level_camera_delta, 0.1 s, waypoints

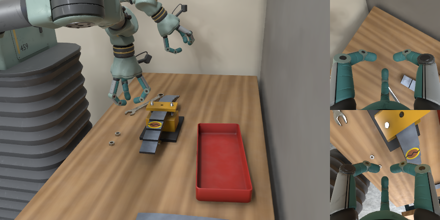R -126 398 883, 0 100 1, 29 1 -96, 27, tips 0 -21 133, 18 11 132, -19 11 132. L 70 329 1257, 61 78 12, 61 -37 -70, 41, tips 0 28 133, 25 -14 133, -25 -14 133. Base. Camera 1368, -2 44 90, 100 4 0

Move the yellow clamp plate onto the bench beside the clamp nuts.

R569495533502543500499t500500499i499500500m501499499 L499500500500499500499t500501499i501499501m500500500 B500500500
